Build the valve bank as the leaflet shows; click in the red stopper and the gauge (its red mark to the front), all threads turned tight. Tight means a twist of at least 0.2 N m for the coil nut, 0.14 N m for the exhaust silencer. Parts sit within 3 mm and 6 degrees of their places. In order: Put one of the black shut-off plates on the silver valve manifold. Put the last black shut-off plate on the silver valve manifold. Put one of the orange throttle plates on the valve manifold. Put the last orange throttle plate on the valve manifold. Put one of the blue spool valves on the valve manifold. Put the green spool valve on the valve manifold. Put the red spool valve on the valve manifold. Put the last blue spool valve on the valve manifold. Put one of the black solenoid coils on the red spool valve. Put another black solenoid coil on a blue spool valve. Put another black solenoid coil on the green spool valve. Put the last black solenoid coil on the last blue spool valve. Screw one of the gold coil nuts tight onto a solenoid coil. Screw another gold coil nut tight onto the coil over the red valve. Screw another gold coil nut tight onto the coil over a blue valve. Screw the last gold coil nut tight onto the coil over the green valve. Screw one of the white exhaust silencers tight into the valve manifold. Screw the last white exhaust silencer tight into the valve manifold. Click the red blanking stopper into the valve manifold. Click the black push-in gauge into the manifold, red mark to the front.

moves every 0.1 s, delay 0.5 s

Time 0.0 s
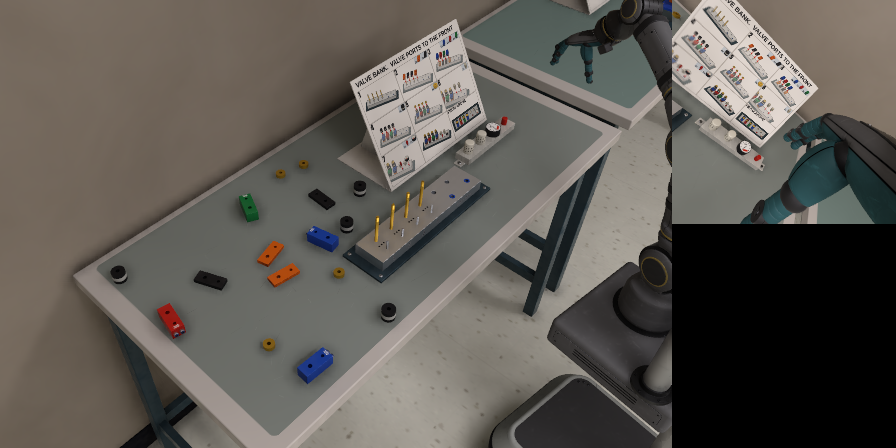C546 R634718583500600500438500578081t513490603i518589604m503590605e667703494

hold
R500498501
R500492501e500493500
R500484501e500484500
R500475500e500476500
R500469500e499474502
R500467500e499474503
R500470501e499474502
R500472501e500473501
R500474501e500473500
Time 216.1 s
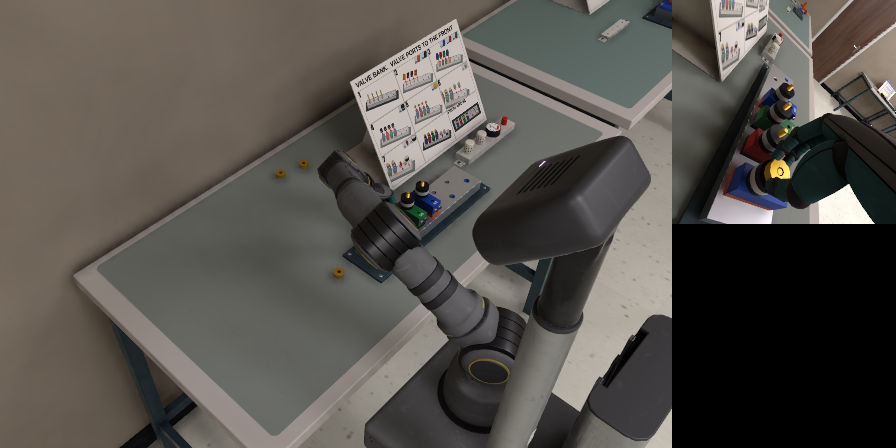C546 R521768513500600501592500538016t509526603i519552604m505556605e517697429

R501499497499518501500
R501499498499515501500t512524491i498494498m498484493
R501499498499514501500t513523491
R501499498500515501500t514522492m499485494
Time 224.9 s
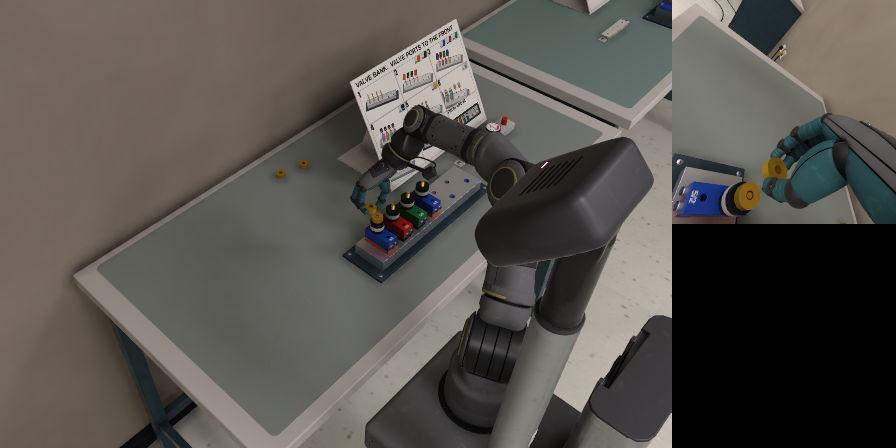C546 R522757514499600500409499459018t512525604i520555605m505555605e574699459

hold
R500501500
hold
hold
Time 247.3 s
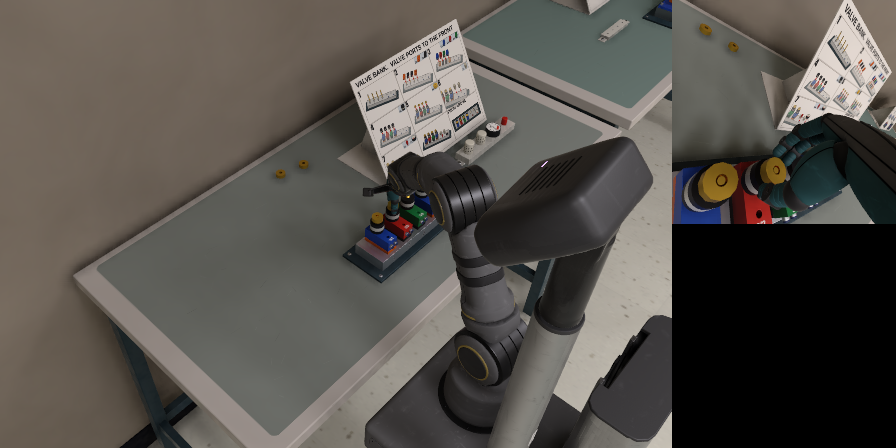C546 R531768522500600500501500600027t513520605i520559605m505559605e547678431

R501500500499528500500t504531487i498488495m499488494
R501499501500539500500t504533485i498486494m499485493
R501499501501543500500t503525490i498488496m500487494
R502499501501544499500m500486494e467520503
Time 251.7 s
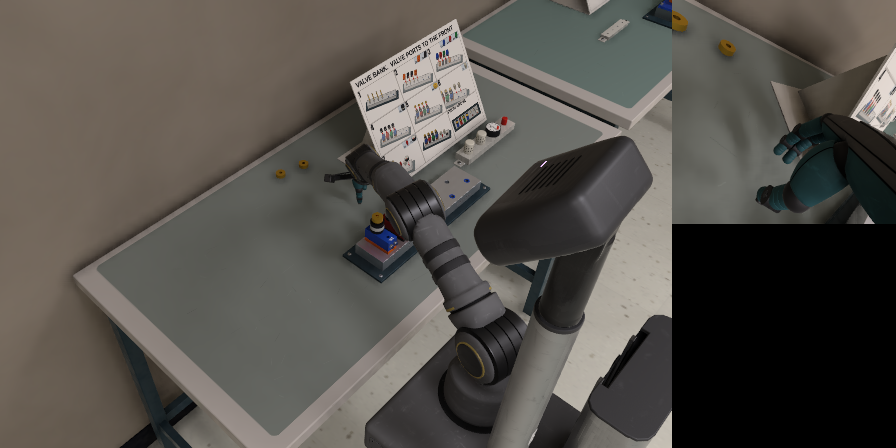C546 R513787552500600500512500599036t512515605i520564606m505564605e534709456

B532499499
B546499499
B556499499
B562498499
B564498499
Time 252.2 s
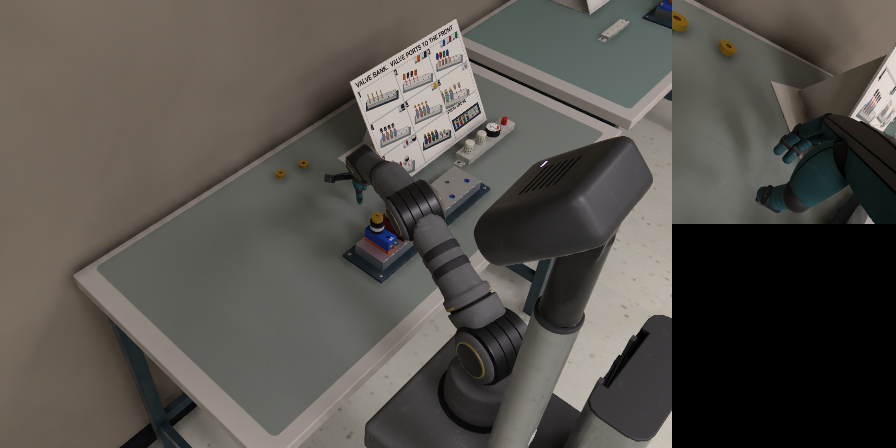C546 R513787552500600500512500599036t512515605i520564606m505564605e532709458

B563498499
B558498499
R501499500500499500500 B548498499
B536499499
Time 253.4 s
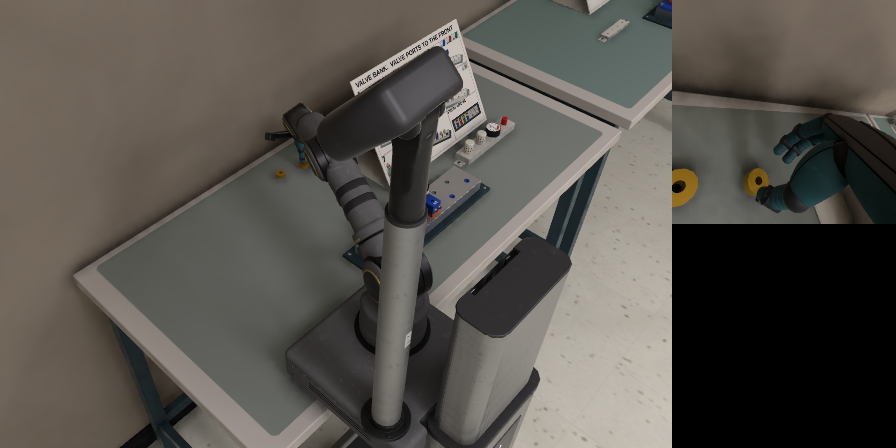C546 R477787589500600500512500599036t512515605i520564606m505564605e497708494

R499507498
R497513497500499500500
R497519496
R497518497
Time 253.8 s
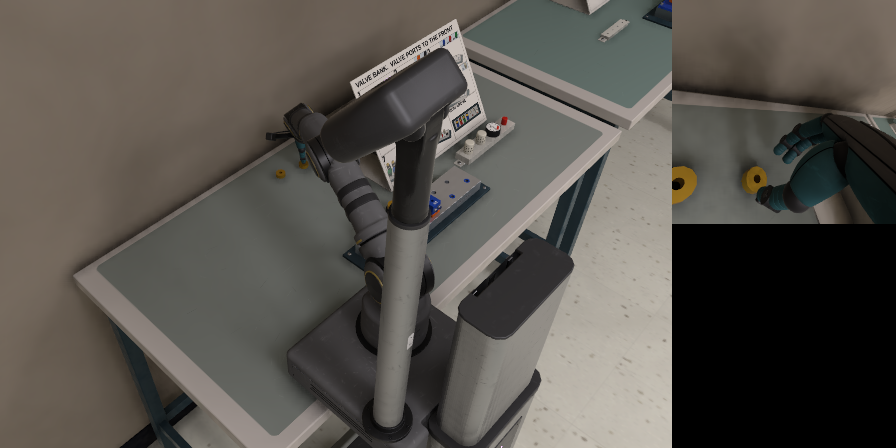C546 R477787589500600500512500599036t512515605i520564606m505564605e497709494

R499513498
hold
hold
hold
hold
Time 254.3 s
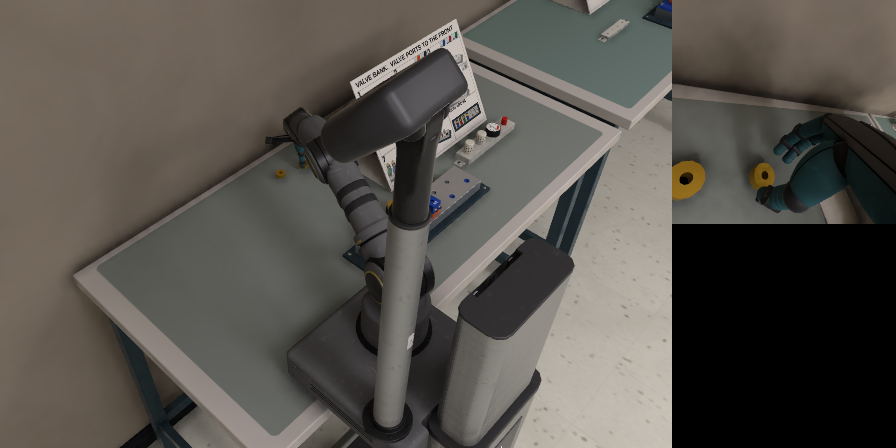C546 R477791588500600500511500599036t512515605i520564606m505564605e496711494

Rt500507500i500493500m500495501
R500499500500499500500t500512500i500488500m500489501
Rt500507500i500493500m500488500
Rt500506499i500493499m500494499
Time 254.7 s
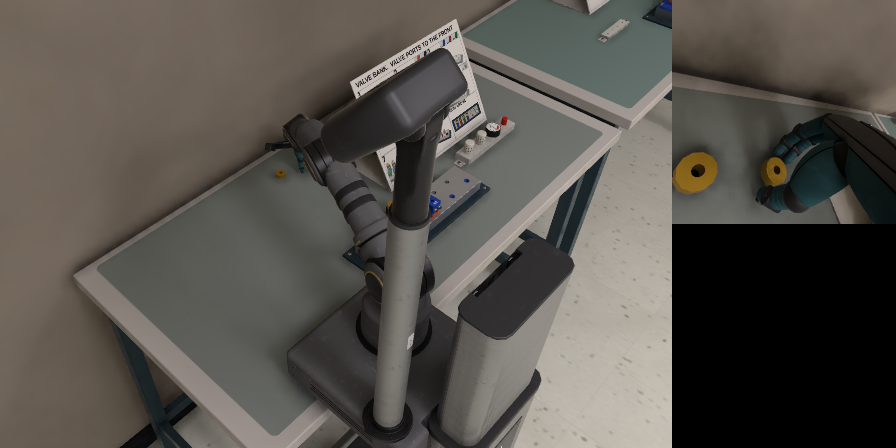C546 R476794588500600500511500599036t512515605i520564606m505564605e496711494

Rt501504499i499496499
Rt501511497i499494498m500497498
Rt502515496i498493498m500495498
R501498500m500495498
R502491499500499500500t502515496i499491498m500494498
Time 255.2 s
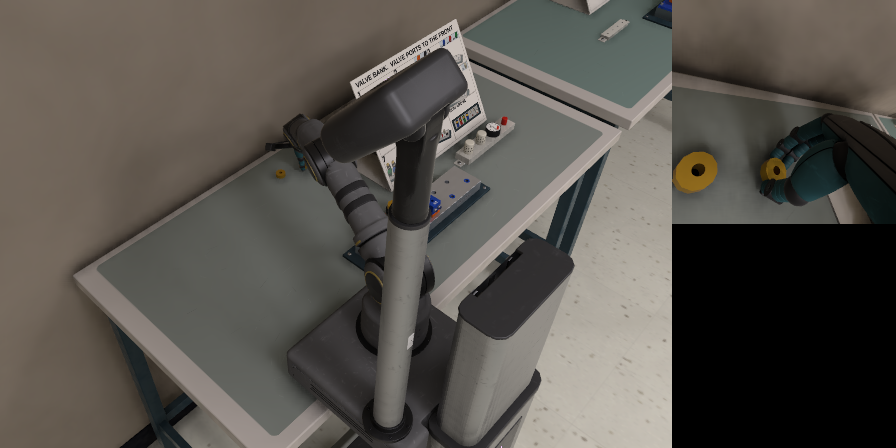C546 R476794588500600500510500599021t512522605i521555606m505555606e496711494

R504481497500498500500
R511470492500492500500
R520462486500485500500
R533457478500476500500
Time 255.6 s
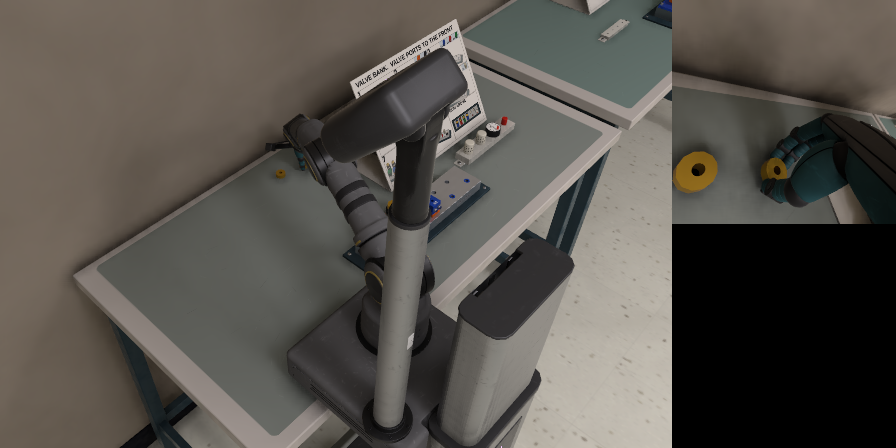C546 R476794588500600500510500599019t512523605i520555606m505555605e496711494

R542454470499469500500t502516495i498491497m500493497
R550454464499462500500t502518494i497490497m500492497e586452478
R555456461500458500500t502519493i497489496e588462473
R559460459500455500500e583474469
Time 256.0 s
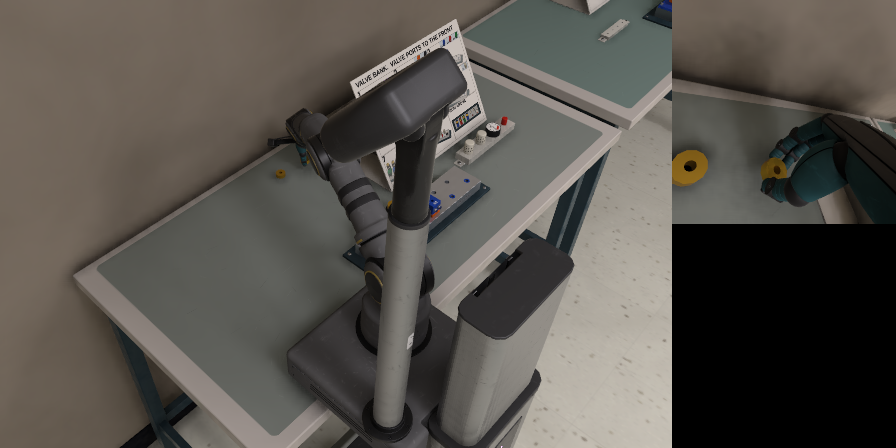C546 R479786586500600500503500600018t512524605i521554606m505555605e500703492

R561464458501453500500
R563468458500452501500
R565472458500451501500
R567478459499451502500
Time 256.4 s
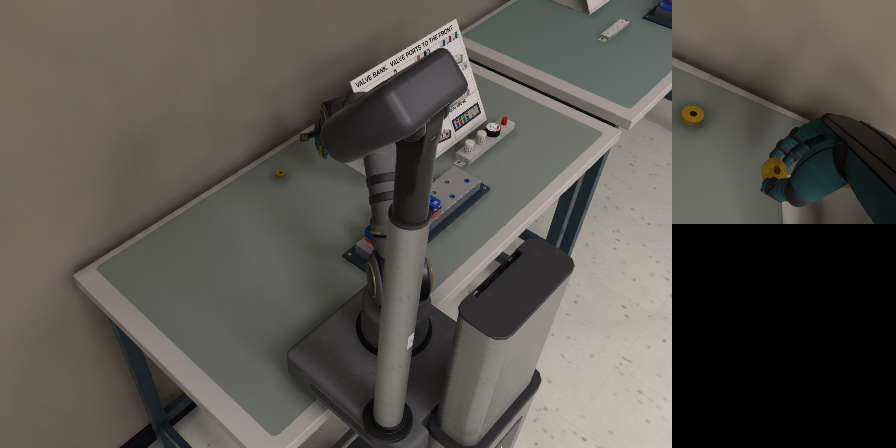C546 R495772575500600499466501594018t512524604i520554606m506554605e525687486

R568483459499451501500
R567490462499453501500
R563496465499456501500
R554504471499463501500
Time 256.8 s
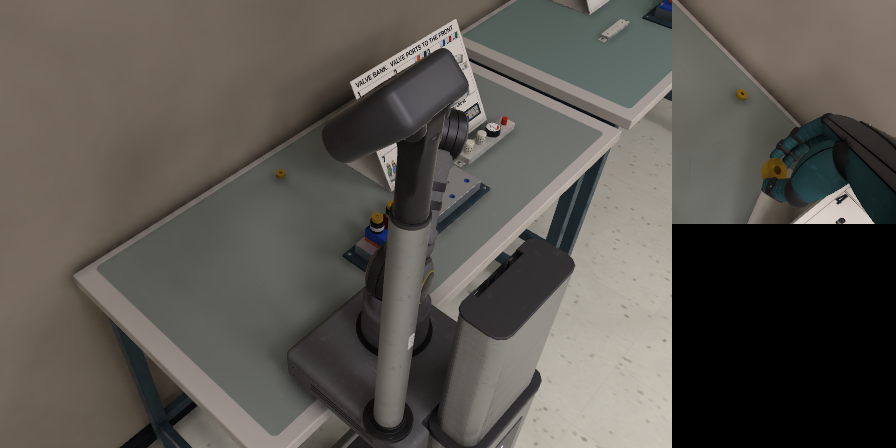C546 R515761561501600500423501564018t512524604i520554606m506555605e547683476

R544510476498470500500
R530515484499479500500
R518517490499487500500
R508514496
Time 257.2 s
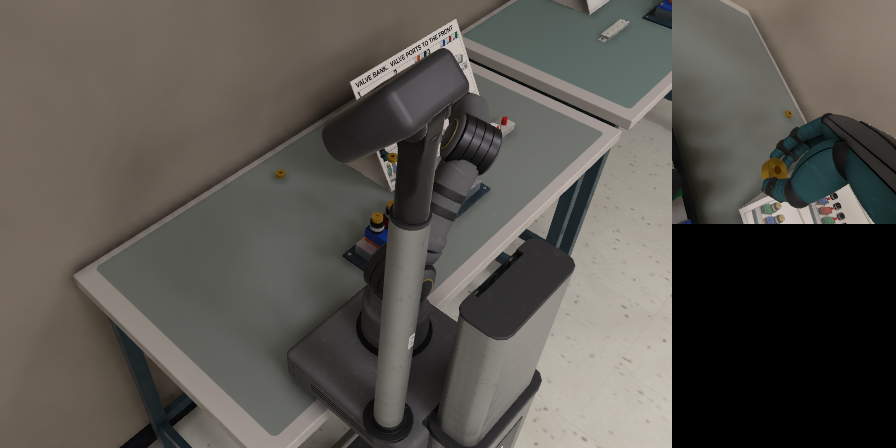C546 R537757549500600501401500516017t512524604i520554606m506555605e559687473

hold
hold
R500500500
hold
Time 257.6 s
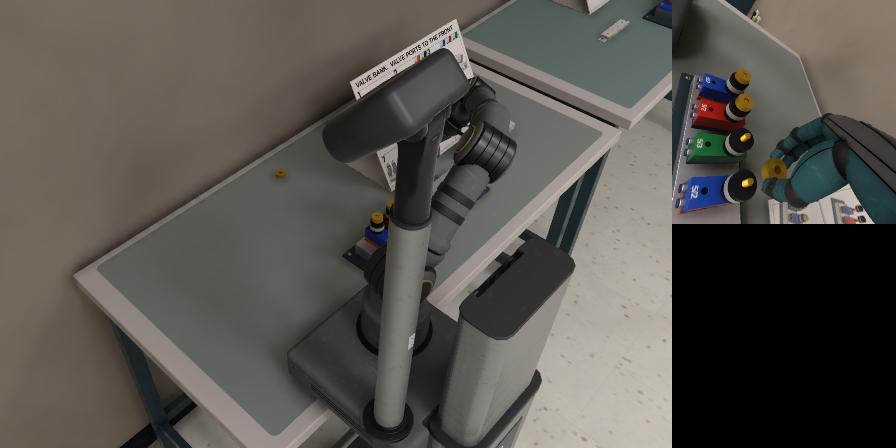C546 R549761542500600501401500487018t512524604i520554606m506555605e564692474

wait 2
R500501501499500500500
R500503501
R500506501
R499507500
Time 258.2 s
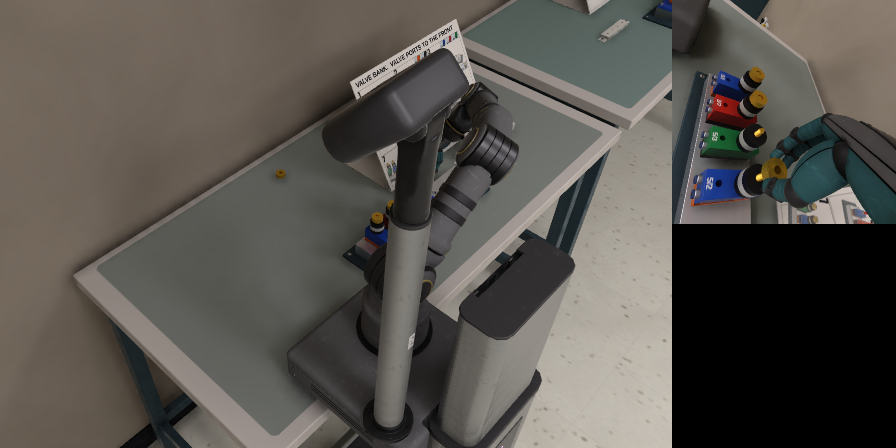C546 R550763542500600500401500485018t512524604i520554606m506555605e565693475

R499507500t504518494
R499507500
R499508500
R499499500
hold
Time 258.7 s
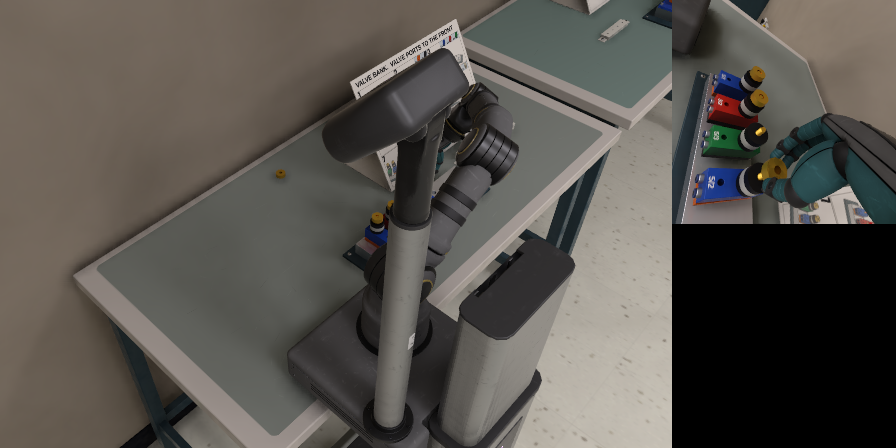C546 R550764542500600499401499485018t512524604i520554606m506555605e565694476

hold
hold
hold
hold
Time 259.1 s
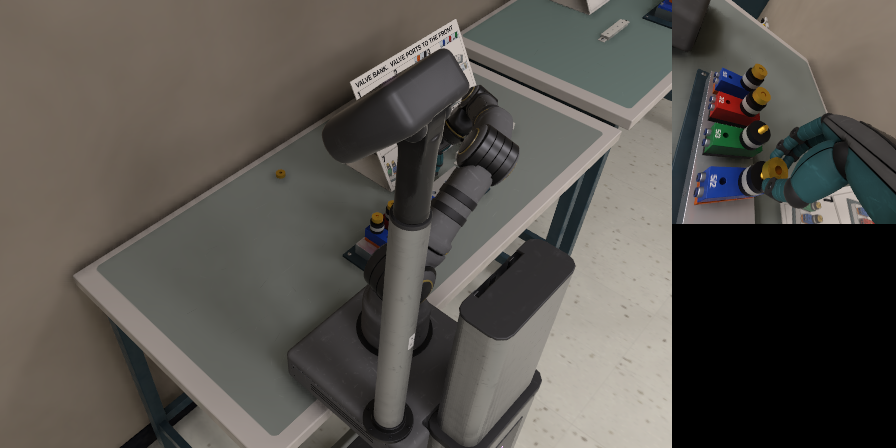C546 R550765542499600499401499485017t512524604i520553605m506554605e565694476

hold
R499499501t501520494
R499498501
R499498501499500499500
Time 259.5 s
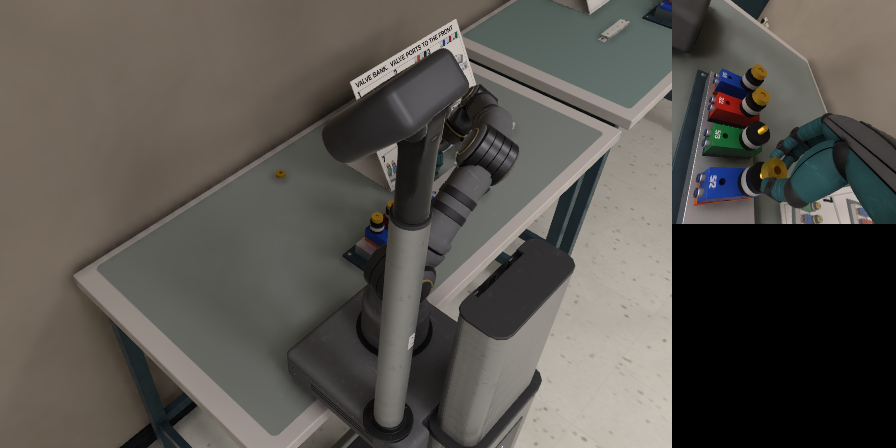C546 R550765542499600499401499485018t513523604i520554605m506554605e565693476

R498499500
R499502500
R499505500
R499506500
R499507500
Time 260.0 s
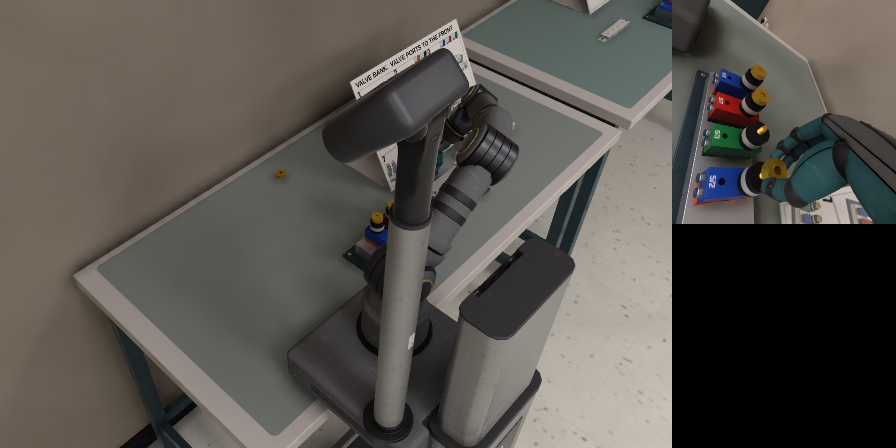C546 R550764542500600499401500485018t512524604i520554605m506554605e565693476

R499506500
hold
hold
hold
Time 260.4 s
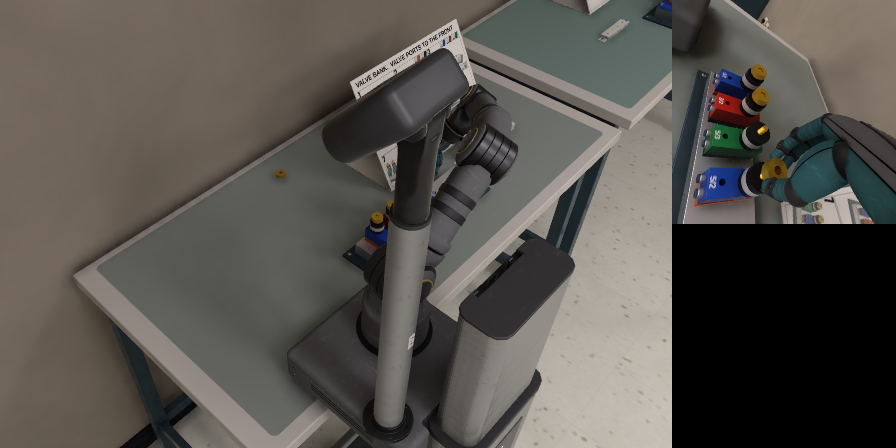C546 R549766542500600498401500485018t512524604i520554605m506554605e565694476

R499500501501523500500
R499500501501546500500
R499500500501566500500
R499500500501572500500
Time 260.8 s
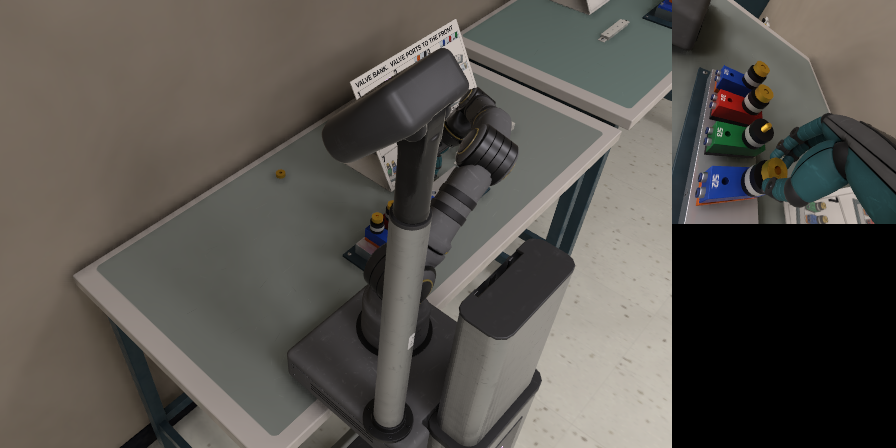C546 R549767542500600498401500485018t512524604i520554605m506554605e565694477

R499500500500574500500
R500500501500573500500
R500500501500571500500
R500501500499568499500t505520494
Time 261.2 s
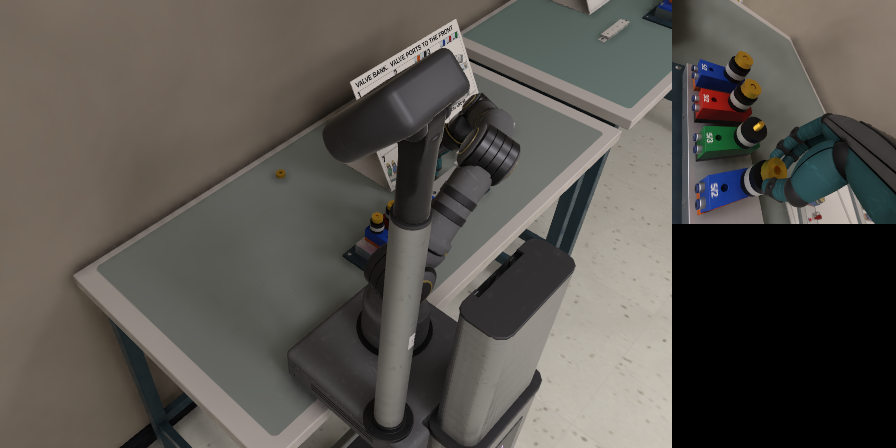C546 R549767542500600499403500524018t512524605i520554605m506554605e563688469

R500500500500557499500
R500500500500543499500
R500500500501531500500
R499500501500525500500
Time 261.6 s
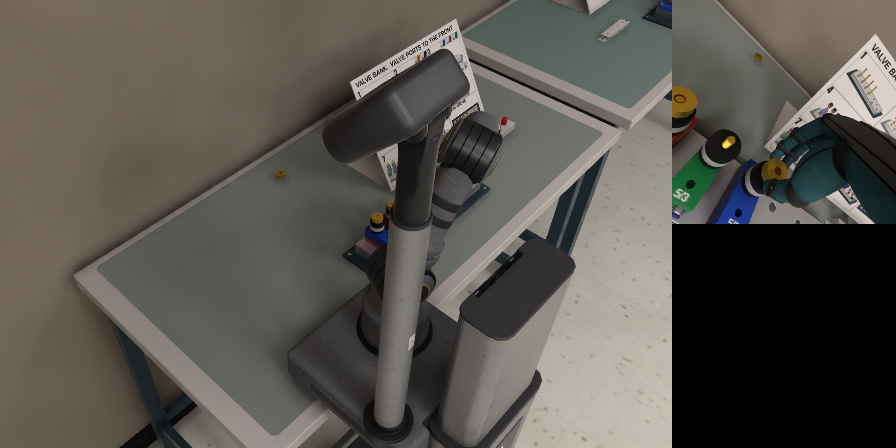C546 R549767542499600499453500588018t511524604i520553605m506554605e549676458

R499500501500524500500
R499500501500524500500
R499499501500519499500
R500499501500511499500
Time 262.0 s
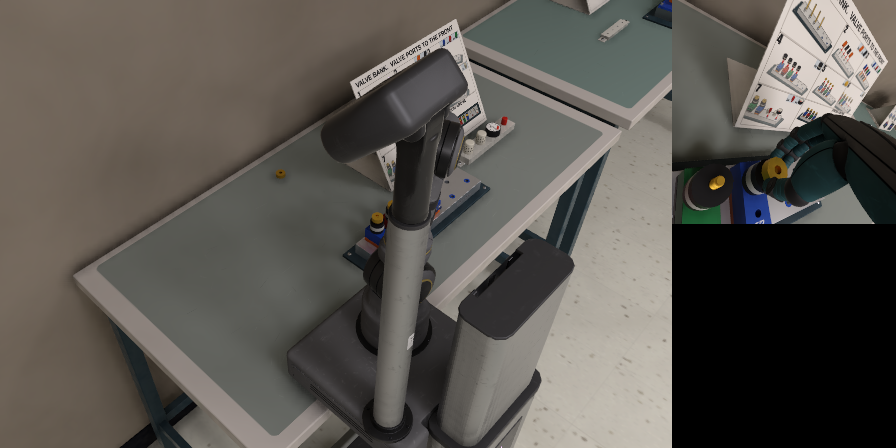C546 R549767542499600499508501600018t512524605i520554606m506555605e536672456

hold
hold
Rt505515495i499490497m499494498
Rt505513496i499491497
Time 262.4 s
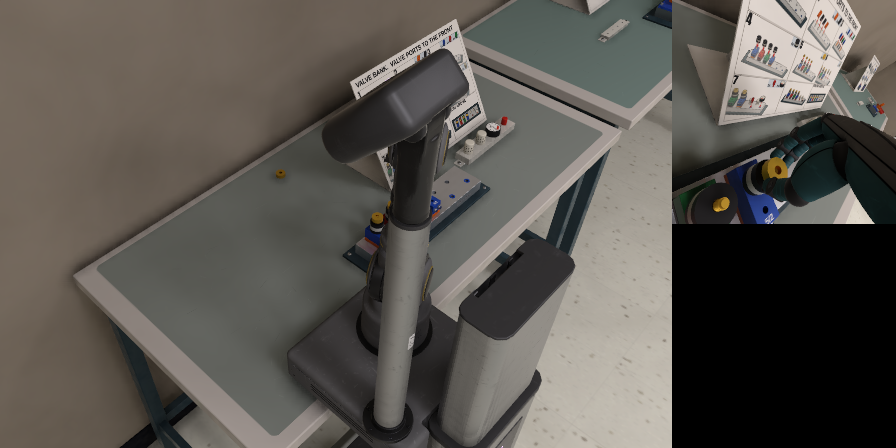C546 R549767542499600500534501594018t511524604i520554606m506555605e531672456

hold
Rt503514496m500495499
R499500501
hold
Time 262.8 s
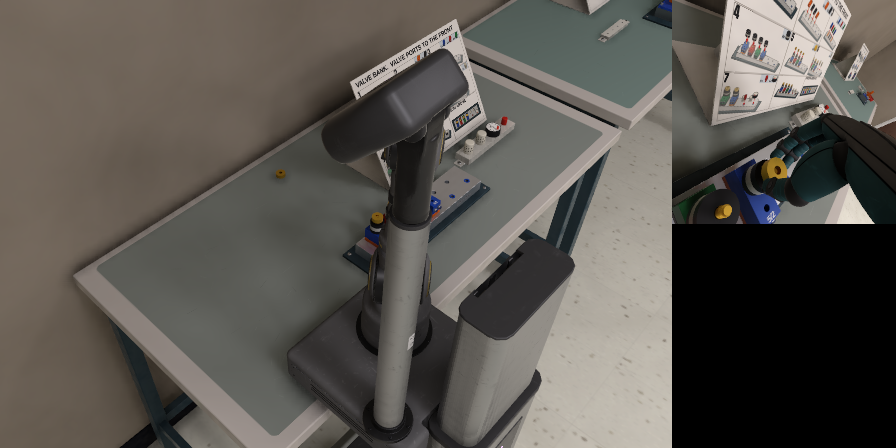C546 R549767542500600500537500593018t512524605i520554606m506555605e530672456

Rt502515495m500495498
Rt503516495
hold
Ri498491498
hold
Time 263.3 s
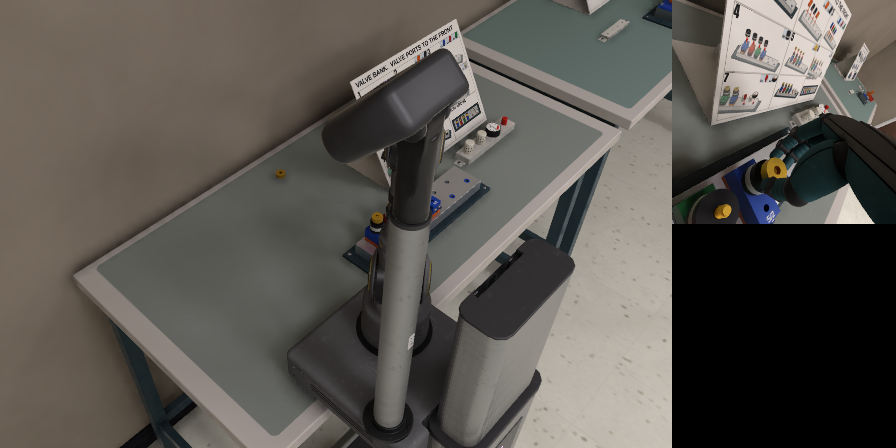C546 R549767542500600500537500593018t513524605i521554605m505554606e530672456

Rt502511497i499494498m500496498
Rt500503499i500499499m500499499
R499500501500499500500t500499500i500501500m500501500
Rt500499500i500502500m500502500
R498500504t500498500i500502500m500502500
R497500512t501498500i500503500m500503500
R496501520500501500500t501494500i500507500m500507500
R498500524t501494500i499507500
R501501523t502498499i499505500
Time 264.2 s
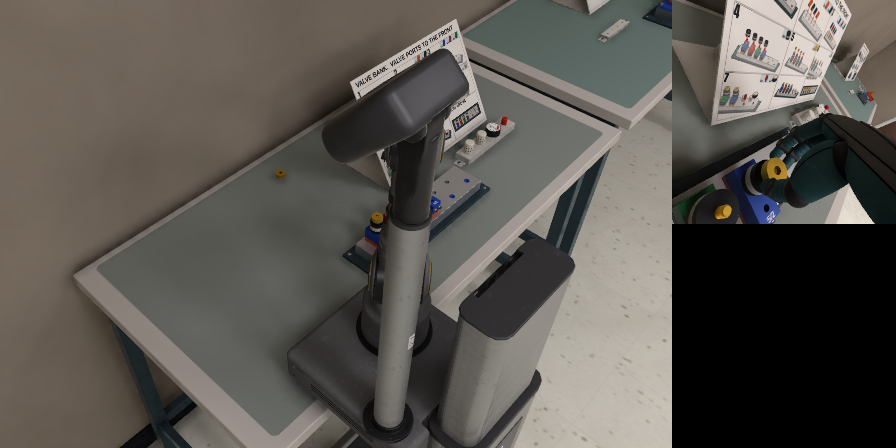C546 R549767542500600500537500593021t512522605i521555606m505555605e530672456

R508500519
R513500513t500506499
R517500505t498507499
R518500497t495507500
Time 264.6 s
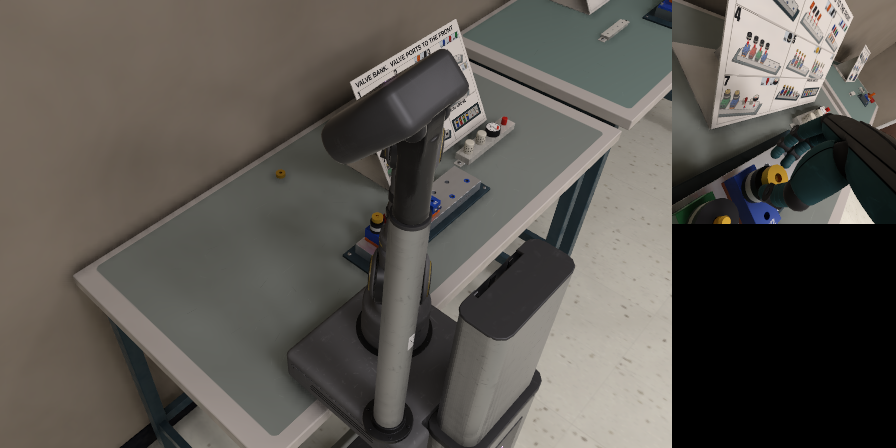C546 R548767545500600500537500593035t512513605i521560606m505560605e530673460

R515501489t492505500
R510501484t491501500
R501502481t492497500
R494502483t494493501
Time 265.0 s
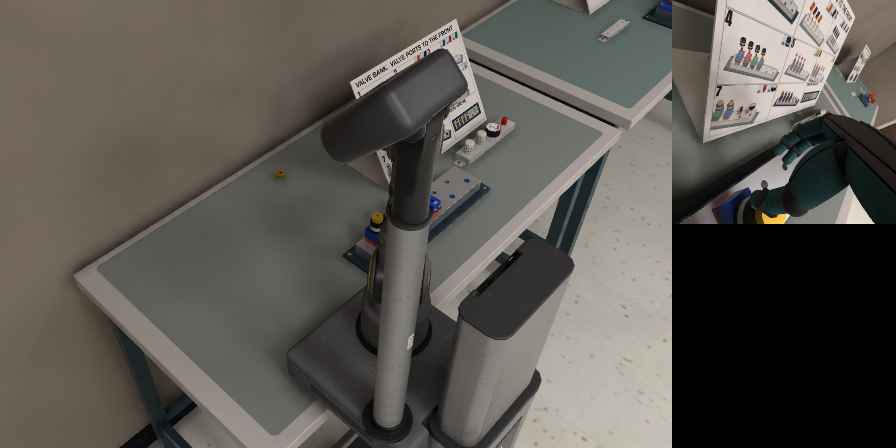C546 R550767551499600500537500593040t518511604i520563605m505563605e532674464

R487502487t497490502
R483501494t501488502
R482501502t504489502
R485501510t506491501
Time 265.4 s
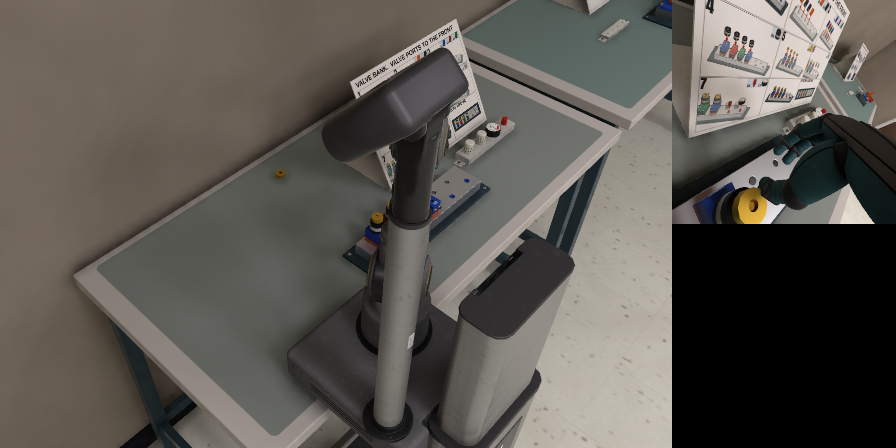C546 R555767549500600500537500593027t513524603i520563605m505563605e533673461

R491500516t508496501
R498500518t509501500
R507500517t507506500
R513500512t504509500
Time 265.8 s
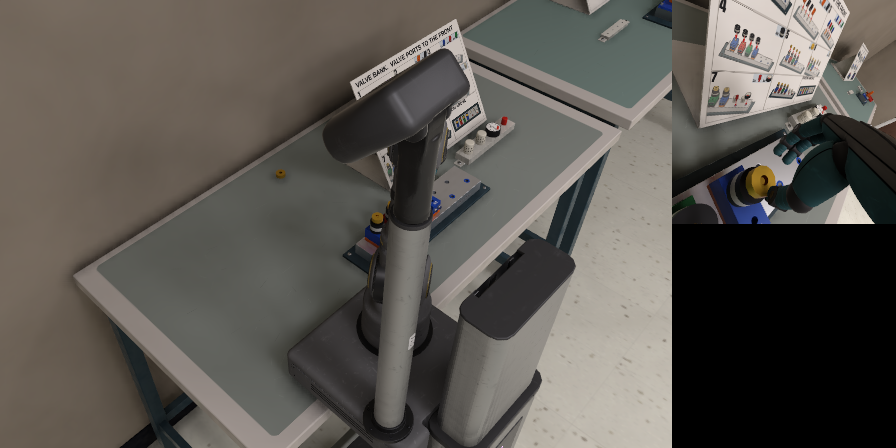C546 R551767545500600500537500593035t505516604i520563605m505563605e531672459

R517500506t501511499
R518500498t497511499
R515501490t495509499
R510501484t493504500
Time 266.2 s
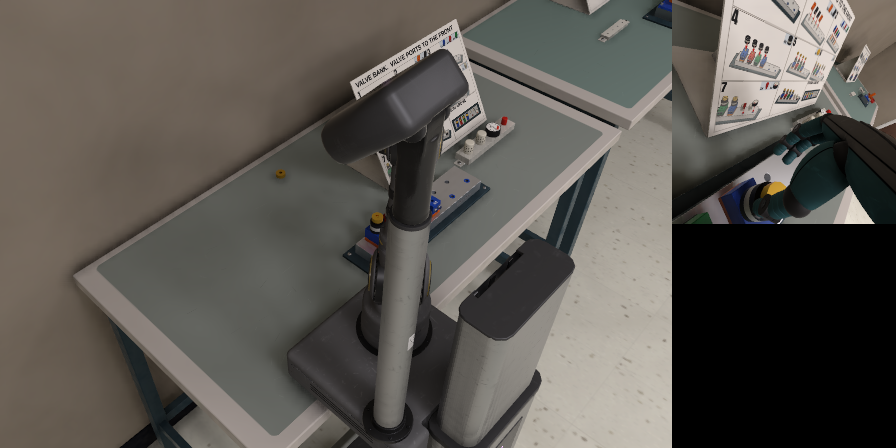C546 R548768549500600500537500593046t513505605i520563605m505563605e531674463

R501502482t492499501
R494502483t491493501
R487502487t493489502
R484502491t496484502
